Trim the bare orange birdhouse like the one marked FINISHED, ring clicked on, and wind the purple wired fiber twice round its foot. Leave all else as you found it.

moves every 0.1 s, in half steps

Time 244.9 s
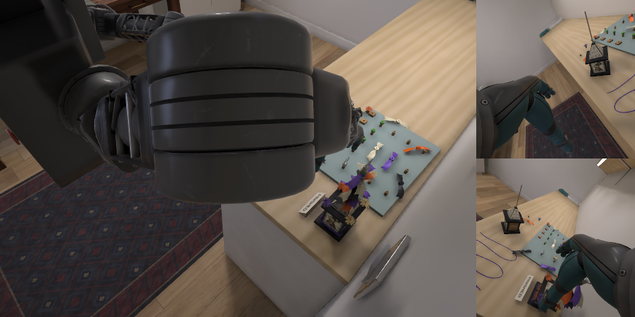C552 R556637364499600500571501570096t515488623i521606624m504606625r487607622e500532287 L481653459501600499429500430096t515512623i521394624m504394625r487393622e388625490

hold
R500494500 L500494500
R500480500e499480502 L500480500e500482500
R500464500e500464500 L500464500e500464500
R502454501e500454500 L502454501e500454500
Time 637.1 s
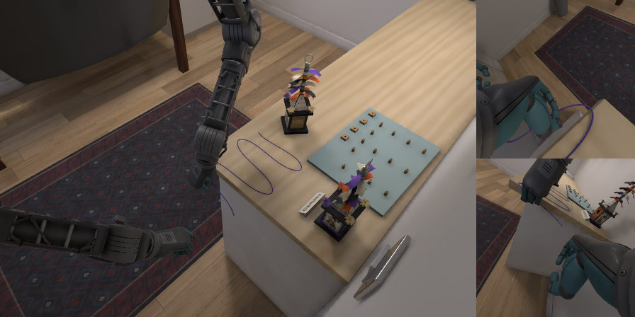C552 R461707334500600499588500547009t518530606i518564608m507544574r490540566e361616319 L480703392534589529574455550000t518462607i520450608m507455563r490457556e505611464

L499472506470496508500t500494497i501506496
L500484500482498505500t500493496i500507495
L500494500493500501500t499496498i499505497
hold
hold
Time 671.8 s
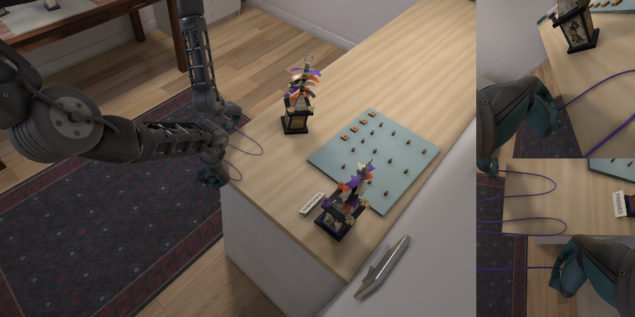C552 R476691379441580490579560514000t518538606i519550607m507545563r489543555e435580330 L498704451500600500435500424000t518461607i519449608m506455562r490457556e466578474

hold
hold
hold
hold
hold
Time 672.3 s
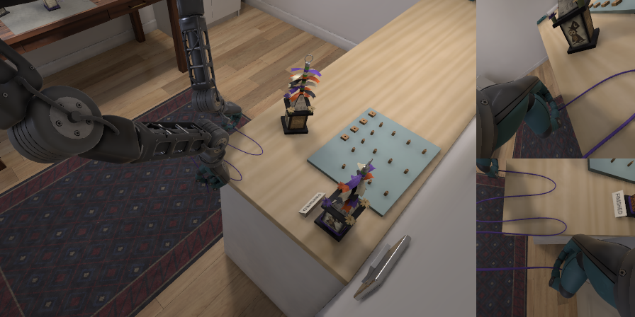C552 R476691379441580490579560514000t518538606i519550607m507545563r489543555e435580330 L498704451500600500435500424000t518461607i519449608m506455562r490457556e466578474

hold
Lt501492495i502507495m500500501
Lt500500499i500498499m500500502r500501503
Lt499510501i498486500m500501507r500502508
Lt499516501i497480500m500501510r500501507
Lt500515500r500501506
Lt500509499i499491500m500500505r500501504
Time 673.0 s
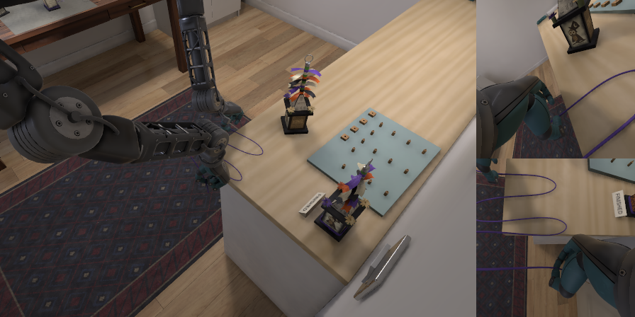C552 R476691379441580490579560514000t518538606i519550607m507545563r489543555e435580330 L498704451499600500435500424017t517476607i517430607m506456572r490459564e466578474

Lm500500503
hold
Lm500500501
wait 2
L497500497
L494500493
L489500486
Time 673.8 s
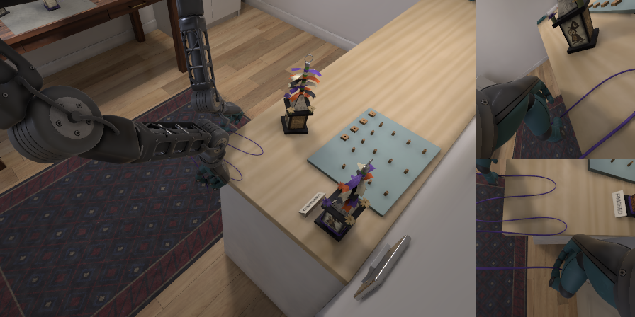C552 R476691379441580490579560514000t518538606i519550607m507545563r489543555e435580330 L498704450499600500435500424019t517477606i517429607m506457575r490460566e466578473

L486500483
L490500484
L493500490
R500500500
hold
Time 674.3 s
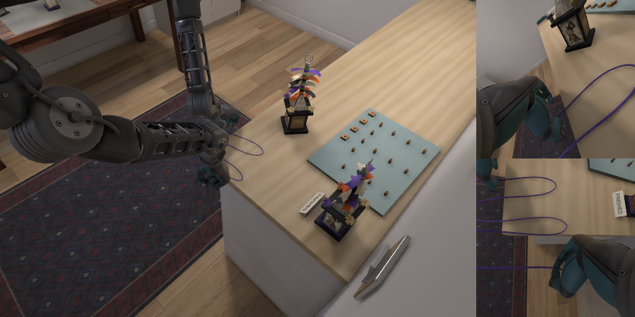C552 R476691379441580490579560514000t518538606i519550607m507545563r489543555e435580330 L495704447500600500435500424019t517477606i517429607m506457575r490460566e464579472

hold
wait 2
L497500497
L495500496
L493500490
L492500490
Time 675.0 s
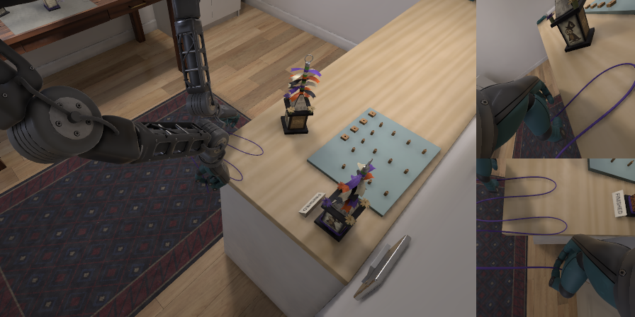C552 R476691379441580490579560514000t518538606i519550607m507545563r489543555e435580330 L495704446499600500435500424019t517477606i517429607m506457575r490460566e464579471

L492500490
L494500495
L497498497
hold
L500500500
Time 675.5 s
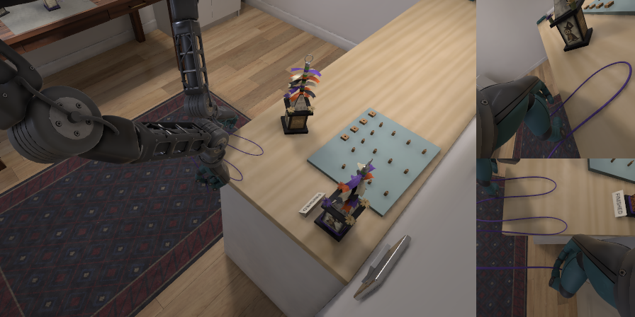C552 R476691379441580490579560514000t518538606i519550607m507545563r489543555e435580330 L493704445499600500435500424019t517477606i517429607m506457575r490460566e463579471

hold
hold
L500504500
L500506500
L500508500
L499508502500502500500
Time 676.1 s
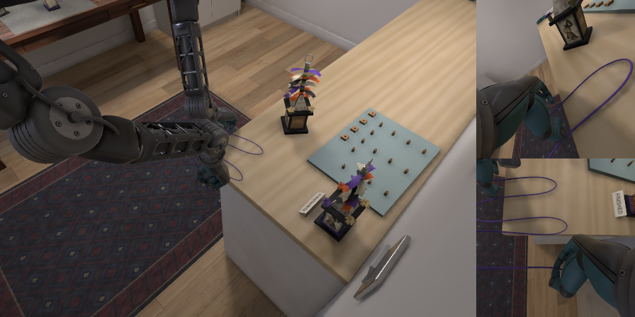C552 R476691379441580490579560514000t518538606i519550607m507545563r489543555e435580330 L493705445500600500435500424019t517477606i517429607m506457575r490460566e463580470

hold
L500502500
hold
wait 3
Lt500495500i500505500
hold
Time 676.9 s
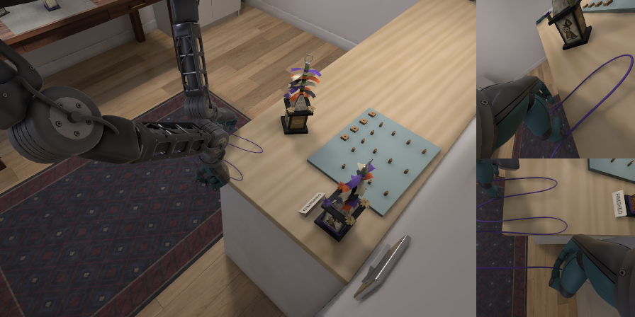C552 R476691379441580490579560514000t518538606i519550607m507545563r489543555e435580330 L493705445500600500434500425018t517477606i517430607m506457575r490460566e463580469

hold
Li500505500
Lt500499500
Lt500498500i500505500
Lt501497500i501505500
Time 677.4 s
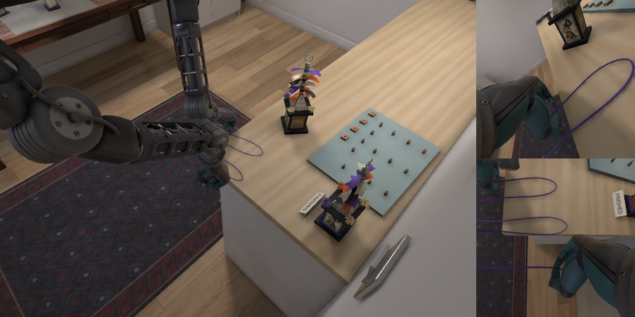C552 R476691379441580490579560514000t518538606i519550607m507545563r489543555e435580330 L493705445500600500434500425010t517472606i518437608m506457575r490460566e463580469

Lt501496500i501505500
Lt500496500i500505500
Lt500497500i500505500
Lt500497500i501505500
Lt500497500i501505500
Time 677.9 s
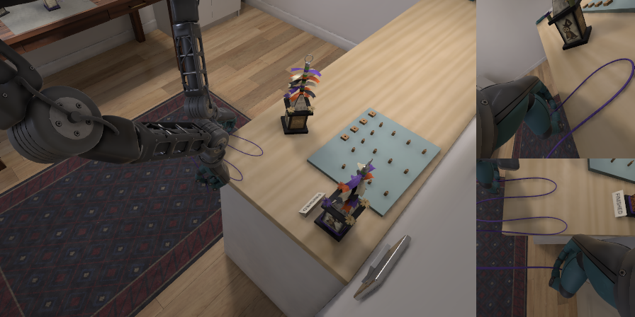C552 R476691379441580490579560514000t518538606i519550607m507545563r489543555e435580330 L493705445500600500434500425001t518467606i519444608m506457575r490460566e463580469

Lt500497500i501505500
Lt500497500i500505499
Lt500496500i500505499
Lt500496500
Lt500495500
